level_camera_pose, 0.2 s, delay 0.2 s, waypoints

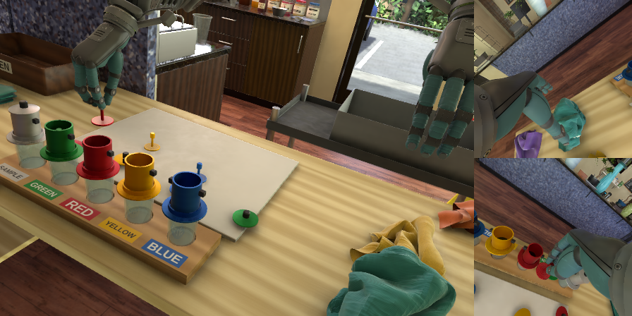R -221 265 629, 0 100 1, -54 1 -84, 4, tips 15 36 124, 24 54 126, 6 56 125, -10 43 56. L 266 148 414, 0 100 0, 45 0 89, 96, tips 15 12 123, 21 -106 124, 4 -106 125, -13 -107 122. Camera 471, 8 49 87, 99 -15 0
R445566407500600501446501416004t500500500i500500500m500500500r500500500 L567537353500600500545500589096t500500500i500500500m500500500r500500500

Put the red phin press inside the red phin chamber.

R447566392500600500447500415000t502513495i498493497m500494497
